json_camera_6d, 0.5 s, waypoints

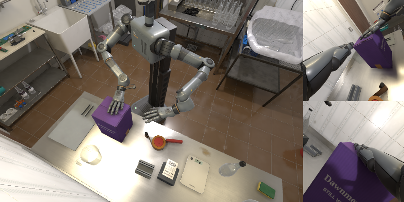R -235 60 1093, -14 88 46, -20 43 -88, 26, tips 56 104 74, 33 141 97, 6 152 102, -22 144 97. L 38 115 988, -40 59 70, 89 5 46, 28, tips 58 -103 74, 33 -143 97, 6 -153 101, -22 -145 97. Base. Camera 1195, 4 -56 -83
{"right": {"position": [-0.235, 0.060, 1.093], "rotation": [0.969, 0.213, -0.121, -0.204, 0.429, -0.880], "gripper": 0.026, "thumb": [0.056, 0.104, 0.074], "index": [0.033, 0.141, 0.097], "middle": [0.006, 0.152, 0.102], "ring": [-0.022, 0.144, 0.097]}, "left": {"position": [0.038, 0.115, 0.988], "rotation": [-0.238, -0.803, 0.547, 0.886, 0.050, 0.460], "gripper": 0.028, "thumb": [0.058, -0.103, 0.074], "index": [0.033, -0.143, 0.097], "middle": [0.006, -0.153, 0.101], "ring": [-0.022, -0.145, 0.097]}, "base": [0.000, 0.000, 0.000]}

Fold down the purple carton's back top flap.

{"right": {"position": [-0.212, 0.072, 1.096], "rotation": [0.932, 0.317, -0.176, -0.301, 0.407, -0.862], "gripper": 0.026, "thumb": [0.059, 0.103, 0.075], "index": [0.033, 0.140, 0.100], "middle": [0.006, 0.152, 0.104], "ring": [-0.022, 0.144, 0.096]}, "left": {"position": [0.062, 0.109, 0.996], "rotation": [-0.323, -0.788, 0.524, 0.864, -0.019, 0.503], "gripper": 0.028, "thumb": [0.059, -0.103, 0.074], "index": [0.033, -0.143, 0.097], "middle": [0.006, -0.153, 0.101], "ring": [-0.022, -0.145, 0.097]}, "base": [0.000, 0.000, 0.001]}
